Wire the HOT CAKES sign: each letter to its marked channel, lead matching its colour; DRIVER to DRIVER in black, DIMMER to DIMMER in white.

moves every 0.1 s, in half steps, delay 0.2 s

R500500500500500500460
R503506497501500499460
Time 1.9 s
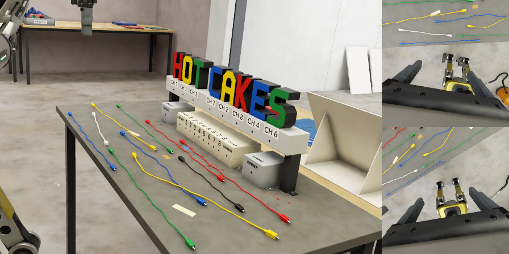C518 R434540544500600500520500402110e416500475 L418547605500600500520500402110e357508640

R508514491501498496460
R518530478503496491460
R527548468505494486463
R537564458507492481500
R543574452508492477500e505520431
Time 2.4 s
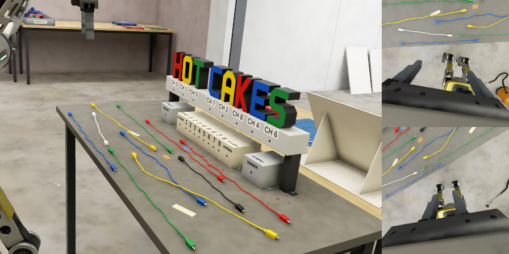C518 R438547540506600503523501403028e417502469 L418547605500600500520500402110e357508640

R545578449508492477500e502524428
R544578448508490477500e502530428
R545578446508490477500e502536431
R547578448509490476500
R545578449509492476500
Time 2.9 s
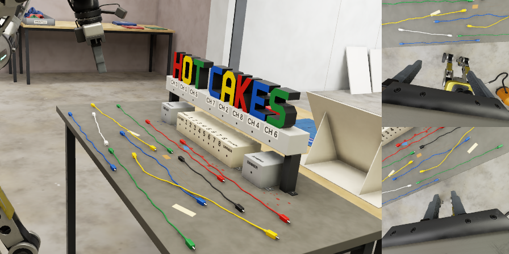C518 R450568526527596511532502405028e419509450 L418547605500600500520500402110e357508640

R545578449508492477500
R545576449506490476500
R545576449506490476500e504580432
R540570452508490477500e502600431
R538564456508492480500e495600438
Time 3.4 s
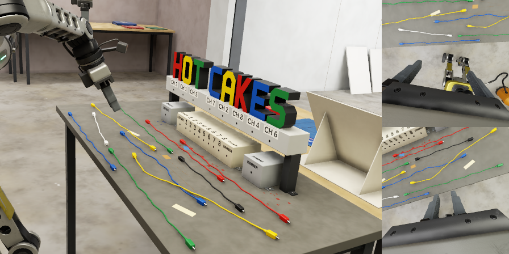C518 R461587514544588520540502408028e419521436 L418547605500600500520500402110e357508640

R530548465505496483500e489574456
R519530477503498489500e489544473
R510516490501498493500e494520489
R504506496
R501502499
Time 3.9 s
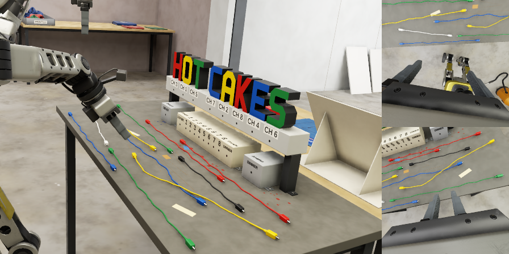C518 R468600505555579528545500411028e418542422 L418547605500600500520500402110e357508640

hold
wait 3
L501500501500500497500
L504500504500498494500
L509498508498498493500
L512498511498496490500e486500500
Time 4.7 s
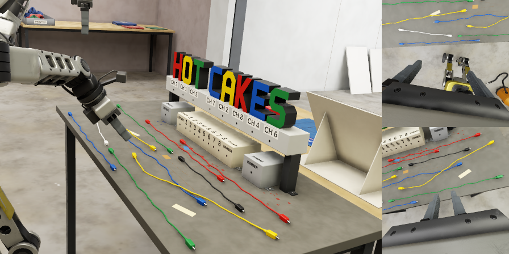C518 R469600504555579528545500411028e417543422 L418547606501600500521500402110e357509641

L515498514498496487500e480500501
L516496518500496483500e477502503
L520494522499496480500e475506506
L523492525498494476500e472506506
L525490529498494473500e468508508
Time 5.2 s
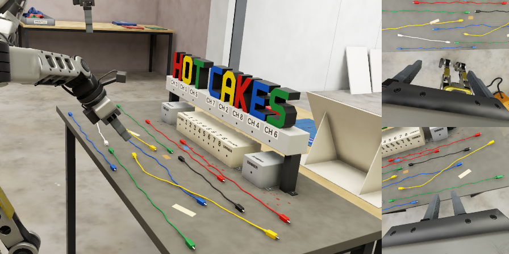C518 R469600504555579528545500411028e417543422 L422546609513599499524496403110e352509642

L526488533499494472500e466512509
R500502500 L529486536499494469500e465514508
L529482539499494466500e461516510
L529476542499496463500e459520511
L530474544500498462500e459524511
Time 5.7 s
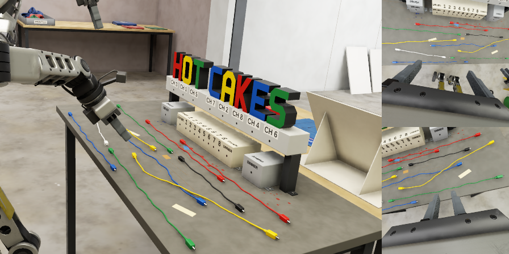C518 R469601504555579528545500411028e417543422 L430543618539592499527487405110e343513644

L530472544500498459500e459528511
L528466546502498458500e459532514
L525462546503500456500e462534514
L524460542503500453500e462538514
L522456538504502452500e466542515
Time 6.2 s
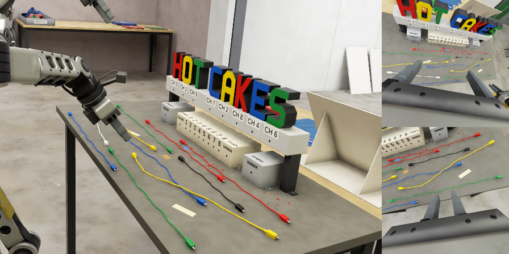C518 R469600504555579528545500411028e417543422 L437535630570572500522478405110e332520648

L519452535507504452500e469546515
L516450529509508450500e475548515
L512448519508510447500e479552516
L509444508508510447500e485552516
L504444498513512446500e493552516
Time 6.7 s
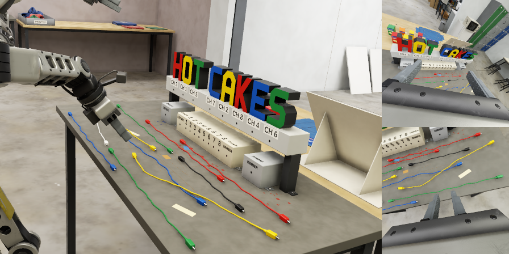C518 R469601504555579528545500411028e417543422 L443522639594533498506476403110e325533652

L503444489522514444500
L501448482538514442500e509556520
L504462476556510446500e520550519
L506476470567504453500e525542518
L506488462571500457500
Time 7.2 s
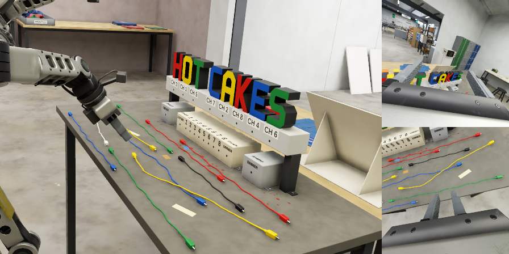C518 R468601504555579528545500411028e417543422 L444508637598484487487502401110e326547657

L504498449574500460500
L503506439575500458500
L499512428577502457500
L495520415578504455500e536524512
L492532407578506455500e536524512
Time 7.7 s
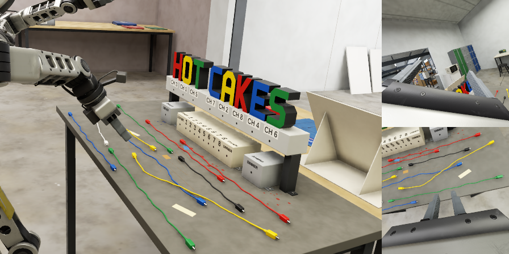C518 R469601504555579528545500411028e417543422 L445507623586462466500567426110e334555660

L486540401577510454500
L482554397578512453500
Re499500499 L477566396579516451500e540514505
L475576399579518451500e540508505
L472586405578520450500e540504505
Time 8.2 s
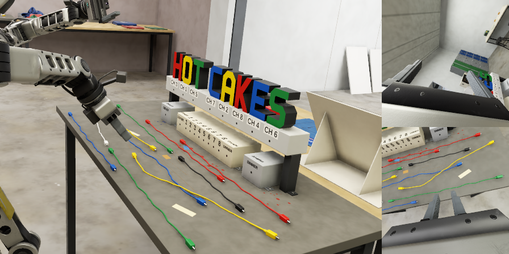C518 R469601504555579528545500411028e417543422 L441518597564466432534593486110e344561662

Re500498503 L471600412575524450500e540504502
L469606422575528450500e542502502
L468612434575528450500e541500500
L472616448575530450500e540498499
L475618463572532450500e541496497
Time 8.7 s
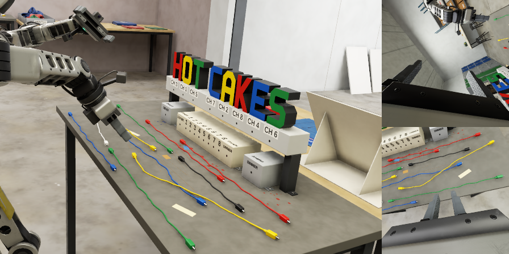C518 R468601504555579528545500411028e417542422 L434540575540496408572563528110e353561662

L478618477571534454500e541494497
L483614492569536456500e538490495
Re498506496 L490608505568536457500e538486495
L498602517567536459500e534484493
L504594528564536461500e531484493
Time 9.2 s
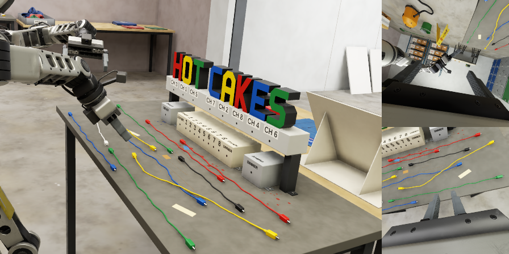C518 R469600504555579528545500411028e418542422 L427574566519549415598498520110e365559661

L507582537564536464500
R500500500 L511572544563534466500
L518560548560534469500e527482492
L523550552557532472500
L527538553556530473500
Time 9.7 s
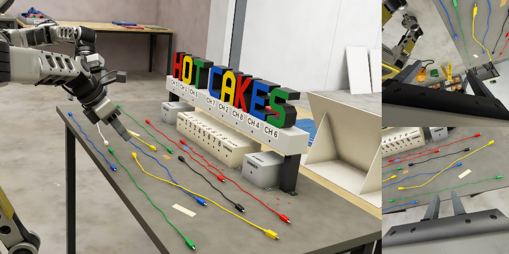C518 R469601504555579528545500411028e417543422 L429597575519584449590464475110e373556659

L528528552553528476500e525484491
L530518550549524477500e521478490
L528512549548522479500e518478490
L527504545545522482500
L528498540541520483500
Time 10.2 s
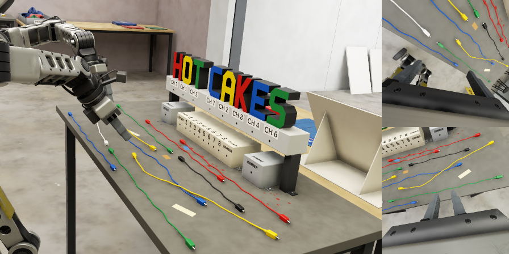C518 R469601504555579528545500411028e417543422 L436605589532594487570467436110e379551656

L526494536538518483500
L524490533534514485500
L521488531531512488500e510484493
L519488526528510491500e511482491
L518488519525510491500
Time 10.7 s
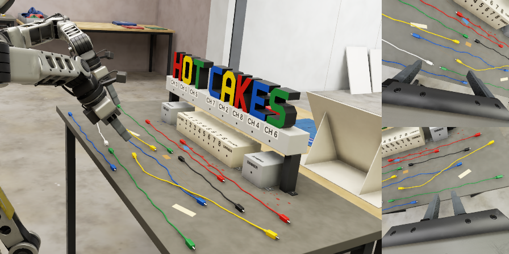C518 R469600504555579528545500411028e417543422 L443604599546588513553485417110e383548654

L515490517520508491500
L510490512515506492500
L507492510513504495500
L506494505508504497500
L504498504504502498500
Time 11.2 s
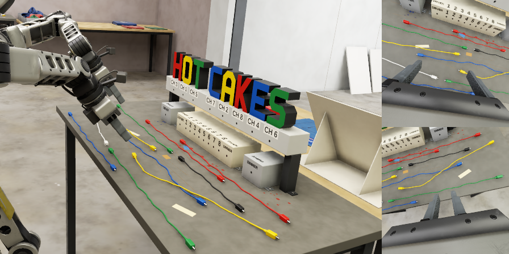C518 R469601504555579528545500411028e417543422 L447601604553581525546497411110e384546653

L500500503
hold
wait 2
R500494500e500494500 L500494500e501490499
R500480500e500480500 L500480500e501478499
R500466500e500466500 L500466500e501466499
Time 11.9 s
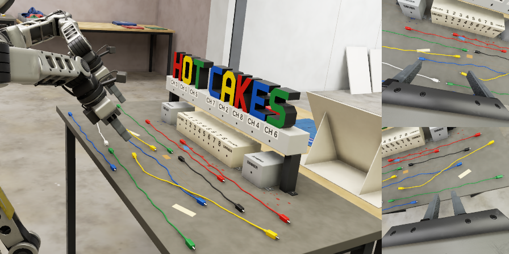C518 R469600504555579528545500411028e417542422 L448601605555579528545500411110e384545653

R500462500e500460500 L500462500e500462500
R500470500e500466500 L500470500e500468500
R500486500 L500484500
hold
hold
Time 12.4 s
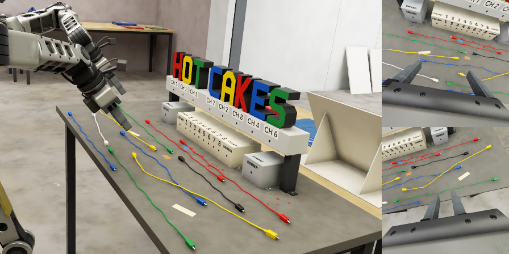C518 R469592504555579528545500411028e417534422 L448592605555579528545500411110e384537653

hold
R500498500 L500500500
hold
B507500509
B519500525
L503502503 B533501542
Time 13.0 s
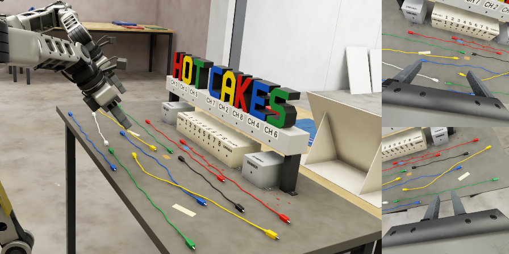C518 R469592505555579528545500411028e419535422 L448592606555579528546500411110e384537653

R506504505 B543502555
B548503562
L499500501 B548503562
B543502556
B533501544
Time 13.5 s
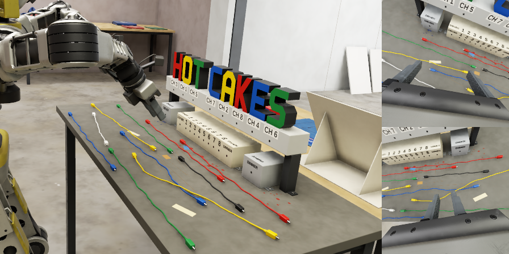C518 R491593533549579537560500420028e451534439 L452592627549579537560500420110e381537662

B519501526
L497498497 B509501507
R497496494 L498498496 B513500491
B528499479
B542499472
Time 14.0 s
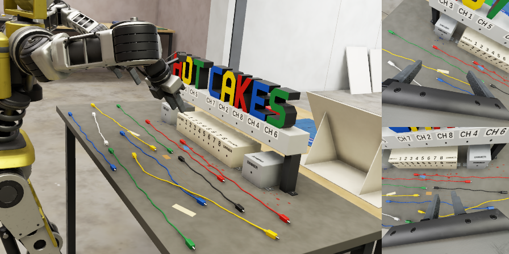C518 R503592551545579542568500427028e478534457 L454592641545579542568500427110e381537670

L509504503 B548499469
R500500500 B544499472
B531499480
L496498499 B513500492
hold
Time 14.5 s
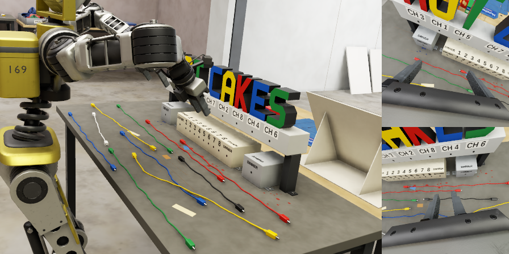C518 R524593548549579537561500420028e488535457 L485593643549579537561500420110e413537678

R494496500
hold
hold
hold
hold
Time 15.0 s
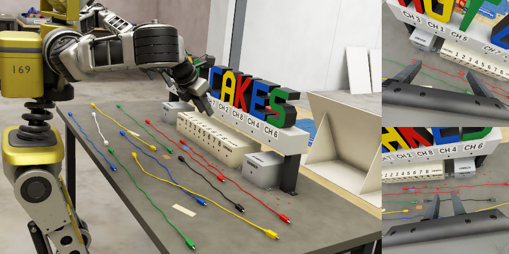C518 R523592548549579537560500420028e488535457 L484592643549579537560500420110e413537678

hold
hold
R505504494500504500494 L501504499500498500460
R512508490500510500500e503510500 L504508496500494500460
R522516480500520503500e506522500 L510514493499488499460
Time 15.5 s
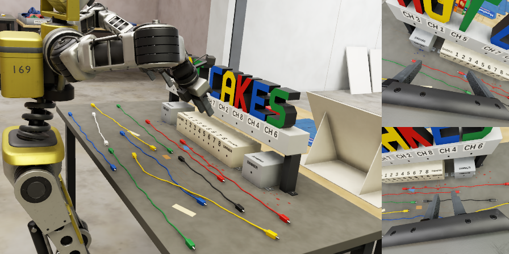C518 R524592548549579537560500420022e488535457 L484593643549579537561500421096e414537678

R530524471500528503500 L514518488497484500460
R539528465500534503500 L518524484497478500470
R543530461500538503500 L521530481497474500500
R543532461502538504500 L522534480496472499500
R541532459502538504500 L522534480496470499500
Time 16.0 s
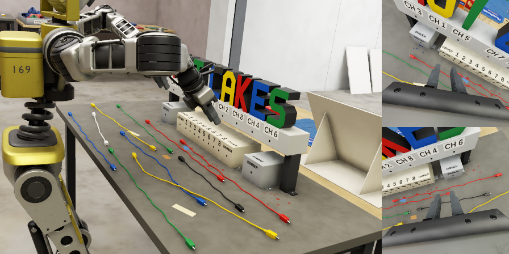C518 R532599540555580523536501407022e490539458 L488598639542580544574498432026e426539674

R541530459500538503500 L522532480496470499500
R541532459500540503500 L522532480496472499500
R540532461500540503500 L522534480496472499500
R540530461500538503500e515502519 L521534478497472500500
R541530459500538503500e515502519 L522534477497472500500
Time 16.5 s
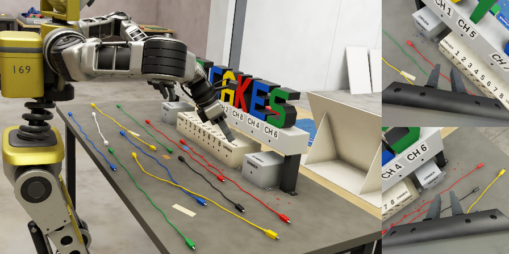C518 R543607529558582503501503400022e493542461 L494607634530581550589495455026e440544665

R540530461500538503500e515504519 L522534477496470499500
R538532459502538504500e515510519 L522534480496470499500
R537530461502538504500e516508524 L522532480496472499500
R537532461500538503500 L521532478496472499500
R539532462500538503500 L522534477496472499500
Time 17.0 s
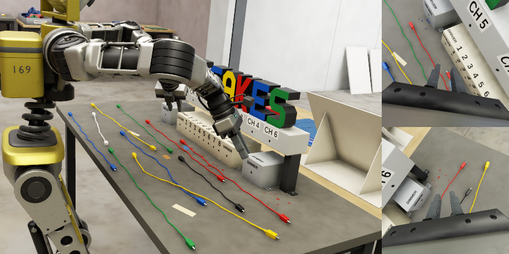C518 R554616518552584484465503406022e497543466 L500616628515583554598494481026e451551655

R537530461500538503500 L522534477496472499500
R537530461500538503500 L522534477496472499500
R537530461501538501500 L521534478496472499500
R537530464503538503500 L521534478496472499500
R536530462502538504500 L518532481496474499500
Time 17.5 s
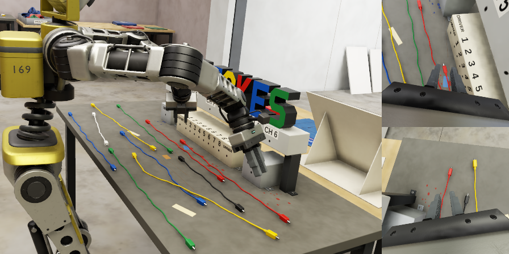C518 R564624507541585467434502425022e502547474 L506626622501585553599493508026e458559643

R536532462500538503500 L515532487497476500500
R534532461500534503500 L510530495497482500500
R530530462500528503500 L504528504499488499500
R524528463500518500500 L499524513499492499500
R520526467500510500500 L493520516
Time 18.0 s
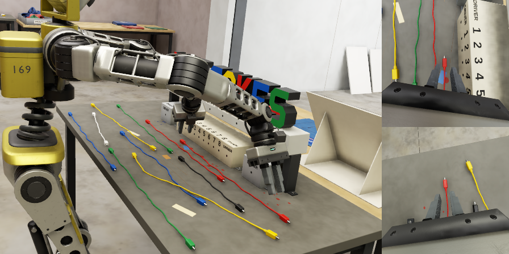C518 R573633497525587457413500450022e506555484 L509634619491586550596493528026e461565636

R513520474500504500500 L495512514
R507512487 L497506509
R503506491 L497504506
hold
hold
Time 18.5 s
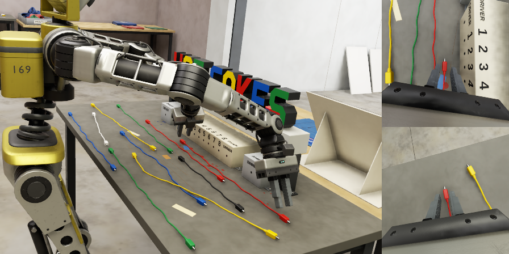C518 R576637491523587456411500454022e506559486 L508637622491586549595493529026e460567637

hold
R501514499500502500500 L500512506
R504528496 L500526508
R503532497 L499532507
R501526499 L500528503
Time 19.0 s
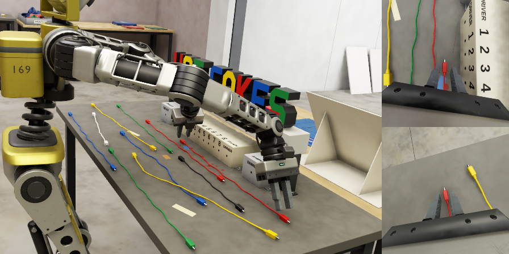C518 R577641491523587456411500455022e506561487 L508640623491586549595493530026e459568637

R501520501 L500520500
R500514500 L500512500
L500506500
hold
hold
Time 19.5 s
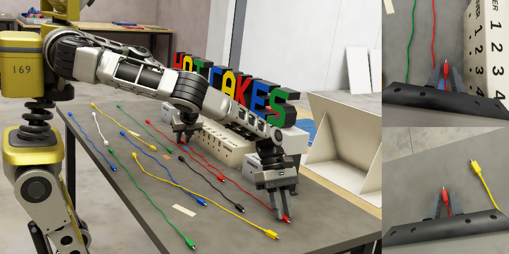C518 R577645491522587455411500455022e506564489 L508645624491586549595493530026e459571636

R500500500500500500478 L500498500500500500474
hold
hold
hold
hold
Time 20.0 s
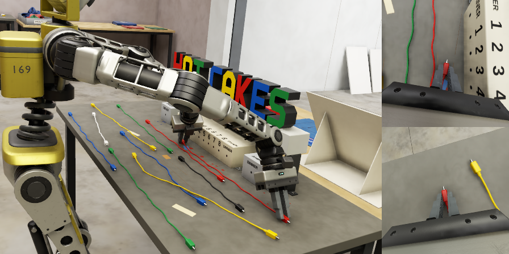C518 R577645490523587455411500455012e506564489 L508645624491586549595493529012e459571636

hold
R501492501500496500500 L501492499500502500500
R499480504500494500500 L503482497500506500500
R497466509500488500500 L505466491500510500500
R493456516500482500500 L507454487501516501500
R489448526500476500500 L511446480501522501500
R485446536500472500500 L513444474500528503500
R481448546500468500500 L515446467500532503500
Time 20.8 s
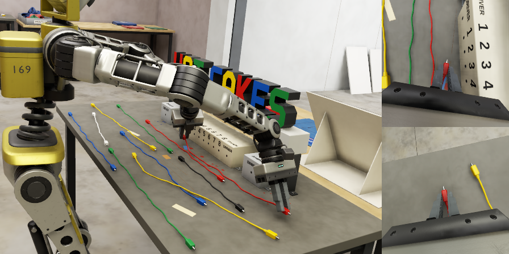C518 R576637493528587458416500445012e505556482 L509637621495586551598494520012e460565638

R479452552500466500500e489462476 L516450463500534500500
R479456554500464500500e492464485 L516454460500536500500
R478460556500464500500e491474483 L516460460500536503500
R476466557500464503500e493480487 L517470458500536503500
R478472556500464503500 L517482458501536501500
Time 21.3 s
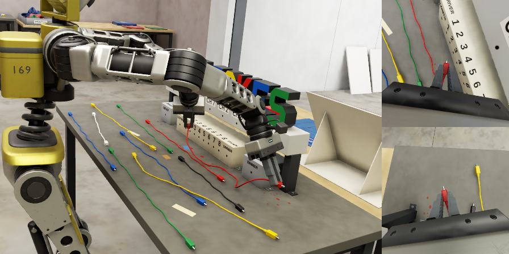C518 R571624506540586469438500422012e502547476 L513623612510586550599495489012e461557636

R478480556500464500500 L516492460501536501500
R475488556500464500500 L517496458501536501500
R475490556500464500500 L517500458501536501500
R476492557500464500500 L516502460499536501500
R476492557500464500500 L514506459499536501500
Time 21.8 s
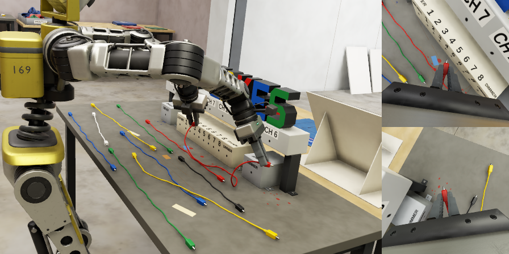C518 R564618521547587483467500406012e502544474 L518619601525586545590497457012e463554632

R475492559501464501500 L516512457500536503500
R473490557501464501500 L514524456501536501500
R473488557500464500500 L516534457501536501500
R475484556500464500500e502486507 L514542459501536501500
R475480556500464500500e502484510 L516544460499534501500
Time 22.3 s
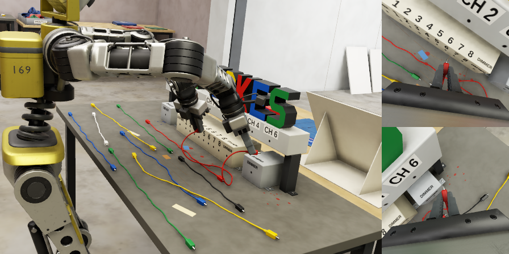C518 R557616537550587500501500400012e502543475 L522623589537586535570499429012e464556628

R472478556500464500500e502486510 L518544470499530501500
R472478556500464500500e502488510 L524538481500524500500
R476478552501466501500 L525530494500516500500
R479482543501472501500 L526524505500508500500
R484486532500480500500 L520516508500504500500
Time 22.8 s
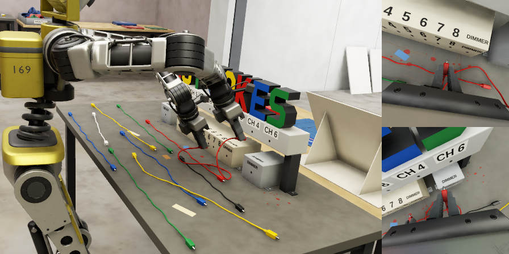C518 R550610552547587517534500406012e502539478 L527634581544587524549500413012e465562624

R491492519500488500500 L513508507
R496496510500494500500 L507502504
hold
hold
L500500500
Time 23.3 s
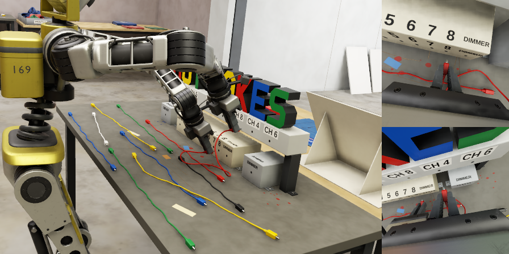C518 R547607558544587523546500411012e503538480 L531637583544587523546500411012e465563623

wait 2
L506502511
L512504519
L515504519
L514502511
L514500508
L516500507
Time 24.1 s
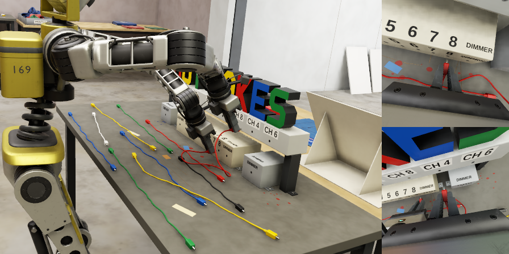C518 R547608558544587523546500411012e503539480 L534638586544587523546500411012e465564624

L519500509
L523498513
L527500515
L527500515
hold
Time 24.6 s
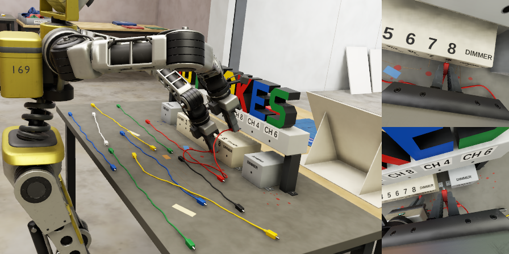C518 R547607558544587523546500411012e503538480 L536638587543588523546500411012e465565622

hold
L509500505
L497500500
L496500499
hold
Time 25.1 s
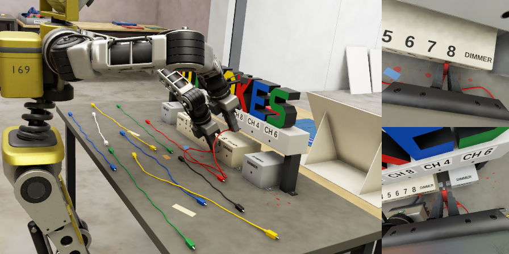C518 R547607558544587523546500411012e503539480 L537638587543587523546500411012e465565622

hold
hold
L496500499500500500512
hold
hold
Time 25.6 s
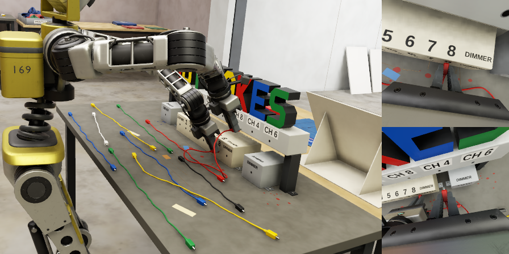C518 R548608558544587523546500411012e503538480 L537638587545586523546500411017e465564623

hold
hold
L499494499
L493488496
L483478489
L471468484
